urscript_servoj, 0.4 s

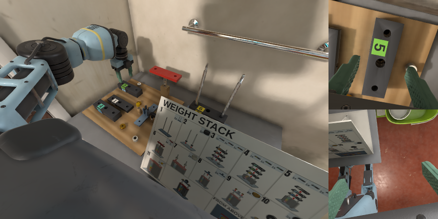R joints 148 67 -75 130 -47 114 -106, 280 -292 368, 0 0 -100, 0 -100 0, 110. L joints 117 44 -104 43 96 -82 -99, 624 516 105, 1 8 -100, 99 -14 0, 68. Torso joints 428. Base. Head 27 48. Camera 173 36 515, 60 30 -74, 45 -89 0
servoj([2.5781, 1.1767, -1.3124, 2.2668, -0.8284, 1.9854, -1.8552]) # right
rq_move(0) # right
servoj([2.0408, 0.7679, -1.8213, 0.7585, 1.6754, -1.4305, -1.7230]) # left
rq_move(98) # left
set_torso([0.428])
set_base([0.000, 0.000, 0.0000])
set_head([0.4710, 0.8382])

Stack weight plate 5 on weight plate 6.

servoj([2.5777, 1.1752, -1.3128, 2.2659, -0.8291, 1.9852, -1.8549]) # right
servoj([2.0070, 0.7608, -1.8131, 0.7444, 1.6728, -1.4052, -1.7273]) # left
set_base([0.000, 0.000, -0.0005])
set_head([0.4702, 0.8372])
